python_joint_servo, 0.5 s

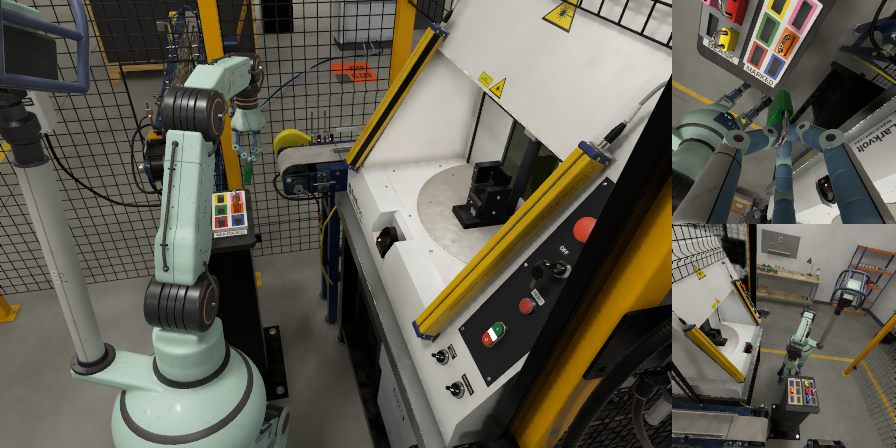R joints -5 19 74 -2 88 70, 476 35 241, -18 -3 -98, 42 -91 -5, 0, tips 0 -7 146, 6 3 143, -6 3 143. Torso joints 235. Base. Camera -564 -414 929, 75 14 -64, 20 -98 2
arm.servo_j([-0.083, 0.325, 1.294, -0.027, 1.535, 1.217])
arm.gripper.move(0.000)
arm.move_thumb(0.000, -0.007, 0.146)
arm.move_index(0.006, 0.003, 0.143)
arm.move_middle(-0.006, 0.003, 0.143)
torso.move(0.235)
base.move(0.000, 0.000, 0.000)

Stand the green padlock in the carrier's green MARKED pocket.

arm.servo_j([-0.239, 0.451, 1.247, 0.012, 1.468, 1.366])
arm.move_thumb(0.000, 0.002, 0.141)
arm.move_index(-0.003, -0.002, 0.137)
arm.move_middle(0.003, -0.001, 0.137)
